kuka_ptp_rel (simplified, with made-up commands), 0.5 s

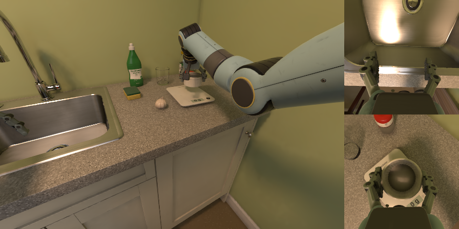R joints 49 12 59 -13 -80 37, 696 -448 989, 40 -41 -82, -71 -70 1, 87. L joints 50 0 59 0 -108 0, 615 241 950, 0 0 -100, 0 -100 0, 104. Torso joints 508. Camera 152 -42 1208, 75 -40 -53, -47 -88 0

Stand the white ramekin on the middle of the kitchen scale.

R: PTP_REL {A1 -0.12, A2 -1.93, A3 -1.58, A4 -1.91, A5 1.37, A6 1.45}
R: GRIP(77.8)
L: PTP_REL {A1 0.03, A2 0.02, A3 -0.08, A4 0.03, A5 0.04, A6 -0.01}
